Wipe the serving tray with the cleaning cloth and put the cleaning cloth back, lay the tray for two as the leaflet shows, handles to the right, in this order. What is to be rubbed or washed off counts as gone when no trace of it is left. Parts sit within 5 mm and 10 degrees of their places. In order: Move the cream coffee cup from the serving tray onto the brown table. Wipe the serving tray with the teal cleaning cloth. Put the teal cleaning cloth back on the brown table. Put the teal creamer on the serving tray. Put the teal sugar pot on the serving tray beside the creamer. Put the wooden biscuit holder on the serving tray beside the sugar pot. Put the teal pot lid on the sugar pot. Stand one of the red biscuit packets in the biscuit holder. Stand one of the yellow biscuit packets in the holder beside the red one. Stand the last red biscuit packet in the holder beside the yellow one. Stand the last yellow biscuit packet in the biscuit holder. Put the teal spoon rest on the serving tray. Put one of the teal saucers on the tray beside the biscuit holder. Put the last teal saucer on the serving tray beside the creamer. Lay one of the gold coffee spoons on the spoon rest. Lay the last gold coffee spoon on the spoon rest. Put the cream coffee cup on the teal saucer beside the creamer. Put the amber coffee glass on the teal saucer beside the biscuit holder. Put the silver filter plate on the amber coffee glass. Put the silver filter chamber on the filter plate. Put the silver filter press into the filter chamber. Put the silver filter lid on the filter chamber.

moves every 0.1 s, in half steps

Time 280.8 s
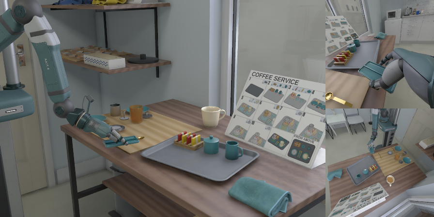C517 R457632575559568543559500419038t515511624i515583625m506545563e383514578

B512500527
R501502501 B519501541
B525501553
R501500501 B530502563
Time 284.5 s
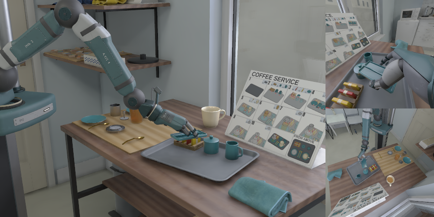C517 R521624567550573547568500427038t515511624i515583625m506545563e422516566

R513498471
R507498487499502499500
hold
R501500496
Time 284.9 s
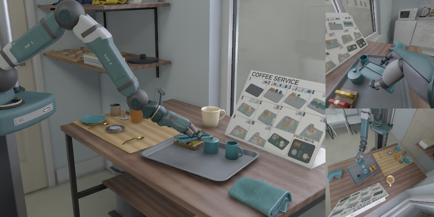C517 R523624563551573545567500425038t515511624i515583625m506545563e423517564

hold
hold
Rt502512499
hold
hold
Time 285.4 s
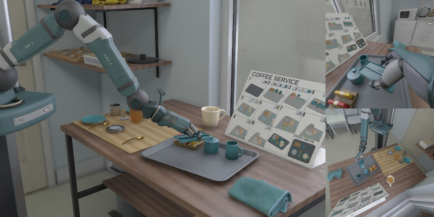C517 R523624563551573545567500425038t516511624i515583625m506545563e423517564

R498532496
R498564493501502501500
R503584491
R503578491
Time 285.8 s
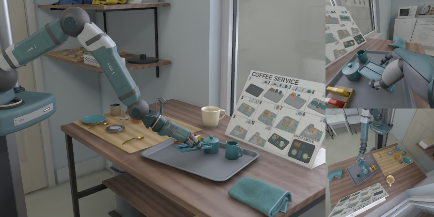C517 R523635562551573545566501425038t516511624i515583625m506545563e428525563

R498560493500502500500
R498538496
R500518497496498504500
R500506497490492510500
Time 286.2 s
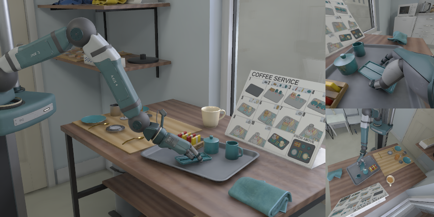C517 R523644561550574545566501425038t516511624i515583625m506545563e432532562

R498500496486488515500
R500496497482484516500
R500494497481482518500
R500496497481480518500
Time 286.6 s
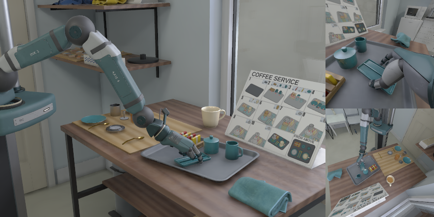C517 R523645560536584540574500432038t516511624i515583625m506545563e431530562

R500496497481480518500
R500498497479478516500
R501496499479476513500
R500498500481476512500
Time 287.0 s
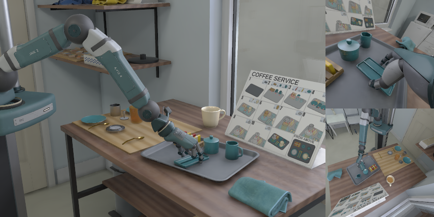C517 R522645559521593532583500445038t516511624i515583625m506545563e430529562

R500498500482478511500t499512499
R500498500485480510500
R501498499490486507500
R500498500494492503500
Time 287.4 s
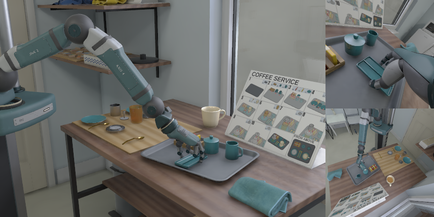C517 R522644559510597524590501457038t515511624i515583625m506545563e430529563

hold
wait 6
R500500497
hold
hold
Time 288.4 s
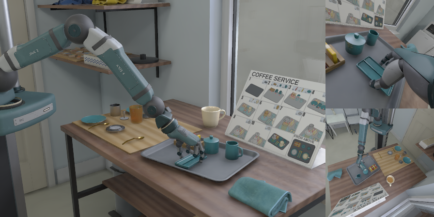C517 R522644559510597523591501458038t515511624i515583625m506545563e430529563

hold
Rt501506500i501494500
Rt501500500i500499500
Rt500498500i500502500
Rt500496500i500504500
Rt500492500i500508500m500499503
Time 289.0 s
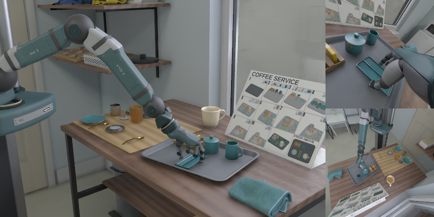C517 R522644559510597523591501458041t515509624i515585625m506545563e430529563

Rm500500506
Ri500504500m500500506
Rt500499500m500500506
R500496500m500499505
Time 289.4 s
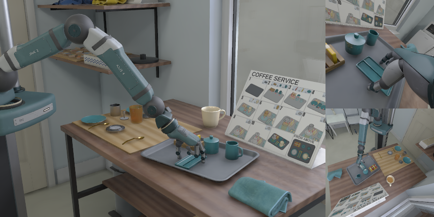C517 R522644559510597523591501458051t515502624i515592625m506544569e430529563

R500486500m500499504
R500478500i500499500
R500474500
R500480500m500500501
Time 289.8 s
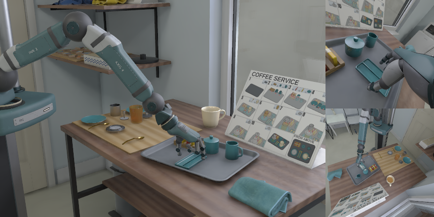C517 R522641559510597523591501458050t515502624i515592625m506543573e429526563

R500488500
hold
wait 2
Rt500499500i500502500m500500501
Rt500490499i501513497m499505512
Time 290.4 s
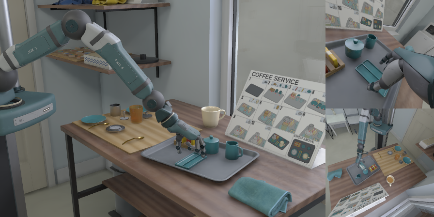C517 R522639559510597523591501458050t515502624i515591625m506543574e428525563

Rt500477494i503526490m498527534
Rt500468487i505528487m498565538
Rt500472484i505525486m499578521
Rt500482487i504516490m500558502
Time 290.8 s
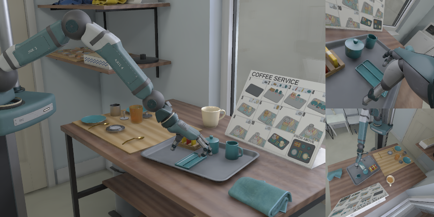C517 R522639559510597523591501458096t515471614i519621613m504599617e428525563

Rt500493493m500527494
Rt500497496m500511495
Ri500501499m500506497
R497484503499498501500
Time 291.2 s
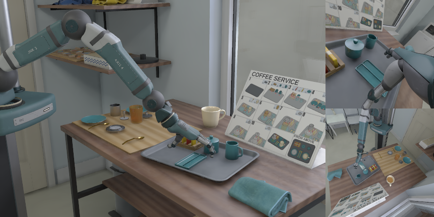C517 R522639559510597523591501458096t515464606i521630607m504629609e428525563

R496452510499496501500
R488430530497492500500t500508508i500492507m500490509
R477428560496486499500i500498501m500499500
R466446586494478500500t500504503i500497502m500499500
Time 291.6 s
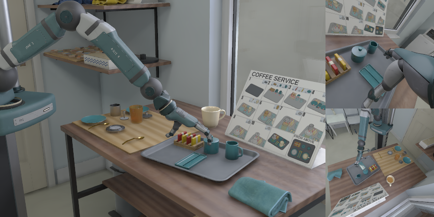C517 R520629563509597522592500461096t515467610i521626610m504626613e423517566

R460466602493474502500t500502501i500494504m500495504
R457484610493472502500t500501501i500496504m500496504
R456494615494470500500t500502502i500496504m500495504
R457498616493470499500t500502501i500497502m500497502
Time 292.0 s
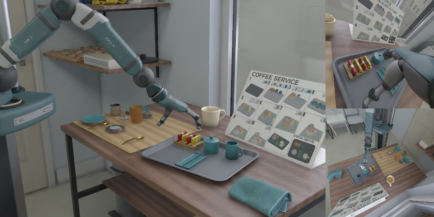C517 R512623583505598518598499480096t515471613i521622614m504622615e417510575

R457500616493468499500t500502501i500497502m500497502
R456500615493468499500t500502501
R456500615493468499500t500500501m500501500
R454500616493468499500t500501500i500497502m500498501
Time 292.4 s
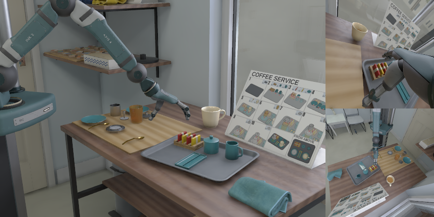C517 R502623609502599513600497505096t515473615i521619616m504620617e413507584

R454500616493468499500i500499500m500499500
R454500616494468497500t500501501i500501500
R454500616494468497500i500501499m500501500
R454500616494468497500m500501500
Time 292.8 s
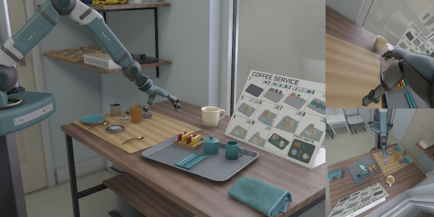C517 R494623629502600509597496526096t515474615i521619616m504619617e410507594

R453500615494468497500
R453498615494468497500
R452500613496470496500
R452500613496470496500
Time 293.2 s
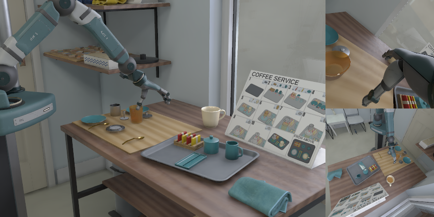C517 R484623655503600504587496550096t515474616i521618616m504620617e407508603

R452500613496470496500
R453498615496470496500
R452500613496470496500
R452502613494470495500
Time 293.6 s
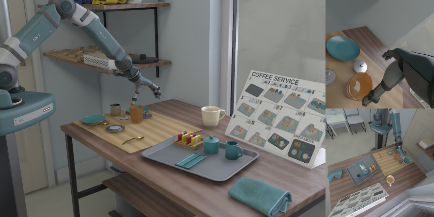C517 R475623678505600501574496568096t515474616i521618616m504620617e404512613

R452504613496470493500
R453512612497472494500
R453526606497474494500
R461546589498478496500
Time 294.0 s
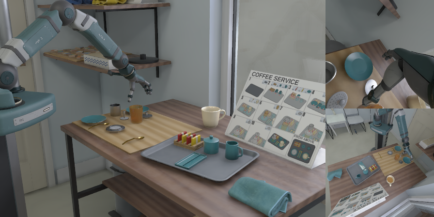C517 R466626700509600498558496582096t515474616i521618616m504620617e401519624

R471566563498486496500
R483562536500492497500
R492540514
R497516503
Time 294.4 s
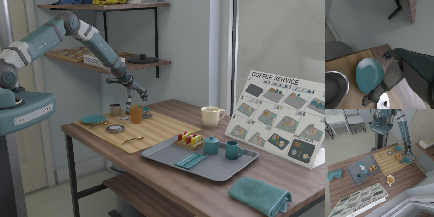C517 R462637709511599498551496586096t515474616i521618616m504620617e402529631

R499506501
R500504500500500500500
hold
R499500499
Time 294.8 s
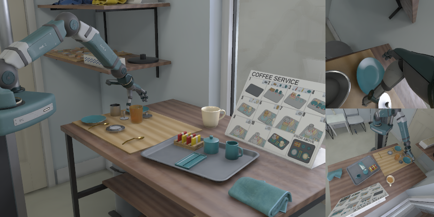C517 R462638709511599498551496586096t515474616i521618616m504620617e402529631

hold
hold
hold
R501516499
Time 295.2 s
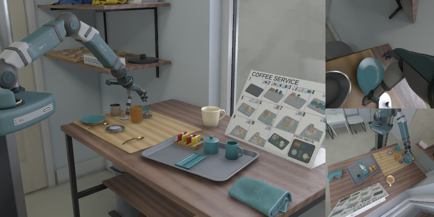C517 R462638709511599498551496586096t515474616i521618616m504620617e402529631

R501532499
R500536500
R500526500
R500514500
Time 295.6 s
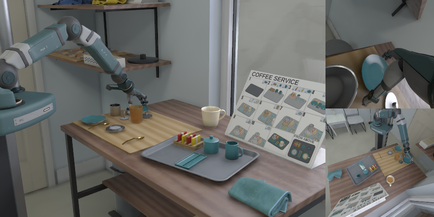C517 R462644709511599498551496586096t515474616i521618616m504620617e404533633

hold
hold
Rt500503502i500497503m500495504
Rt500506503
Ri500495503m500495503
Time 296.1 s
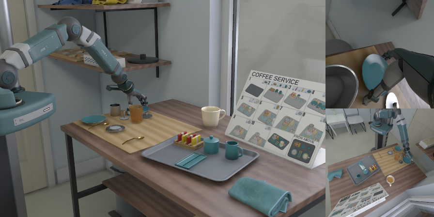C517 R462645709511599498551496586096t515477617i521617618m504616620e404534633

Ri500493504m500494503
Rt500502501i500494504m500494503
Ri500497502
Rt500500499i500498500m500500499
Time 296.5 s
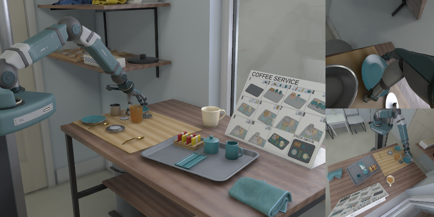C517 R462645709511599498551496586096t515480619i521613621m504612623e404534633

Rt500504501i500496501m500500499
Rt500507502i500497500
Ri500498499m500499500
Rt500504502i500498500
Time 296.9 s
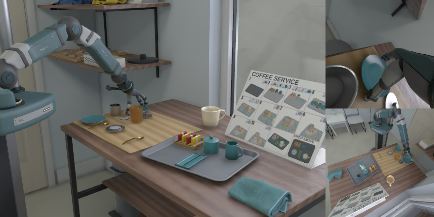C517 R462644709511599498551495586096t515482619i521612622m504612622e404534633

Rt500503501i500496500m500497500
Rm500497501
R499494499t499505501i500494502m500495502
R500470497
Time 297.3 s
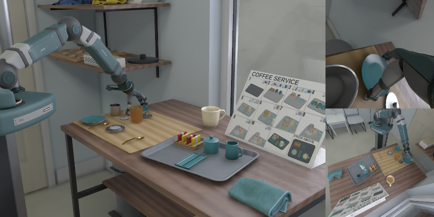C517 R462644709511599498551496586096t516483619i521612620m504612622e404534633

R503440494
R506416479500504500500
R513408460500506500500
R522420436500510500500
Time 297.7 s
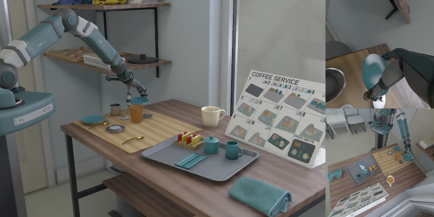C517 R463630705511599498553495584096t516483620i521612621m504612623e401523627

R527440416500512500500
R529466401499516501500
R533484397499516501500
R535496393499518501500
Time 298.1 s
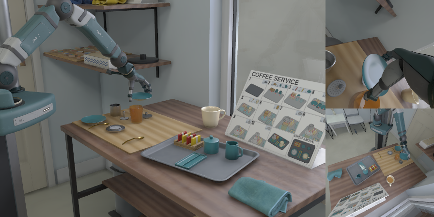C517 R469621686511599497562495579096t515483620i521612621m504612623e401512616

R536500391500518500500
R536500391500518500500
R536500391500518500500
R536500391499520501500
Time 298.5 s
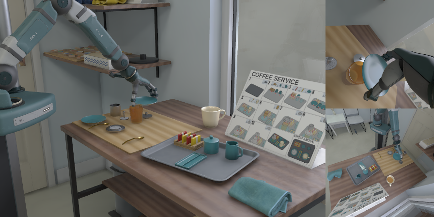C517 R474621667511599496571495571096t515483620i521612621m504612623e402507607

R536500391499520501500
R536498391500520500500
R534498390499520499500
R536500388500522500500
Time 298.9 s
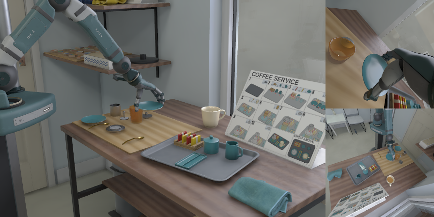C517 R482621643510599494581495558096t515483620i521612621m504612623e404504598

R536500388500522500500
R537500390499522501500
R534500390499522501500
R534500390499522499500
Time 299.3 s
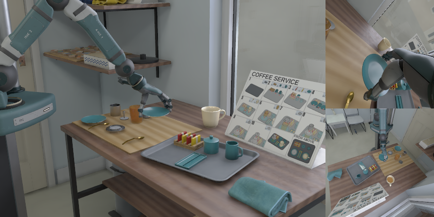C517 R489621621508599493590496544096t515483620i521612621m504612623e407503589

R534498390499522499500
R534498390500522500500
R536500388500522500500
R533506388499522499500
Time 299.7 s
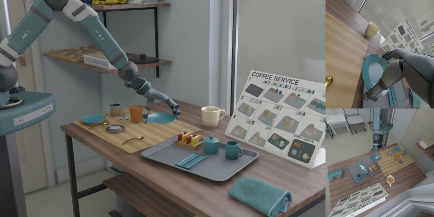C517 R495621601507599492595496531096t515483620i521612621m504612623e409503581

R533516391499520499500
R531536400499518501500
R527556413499516501500
R518570437500512500500
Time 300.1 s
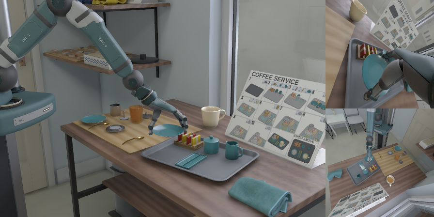C517 R502628579505599490599496516096t515483620i521612621m504612623e416508574

R509572461
R504552481499502499500
R501528493
R500510497
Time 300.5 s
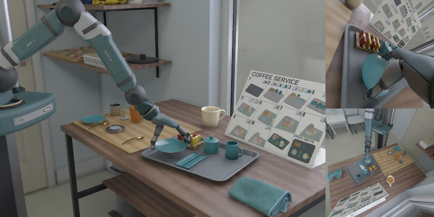C517 R503639574505599490599496513096t515483620i521612621m504612623e422515571

hold
R500502500
hold
hold
